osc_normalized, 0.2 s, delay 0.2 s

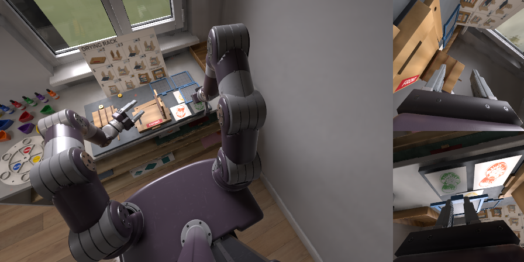R 505 -271 103, 57 0 -82, -1 100 0, 27. L 565 40 129, 49 -87 -4, 34 15 93, 59. Base. Camera 1 -28 781, 42 -20 -89, -43 -90 0

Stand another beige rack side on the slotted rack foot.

[0.000, 0.000, 0.000, 0.000, 0.000, 0.000, 1.00, 0.031, 0.227, -0.005, -0.149, 0.351, 0.379, -0.26, 0.000, 0.000, 0.000]
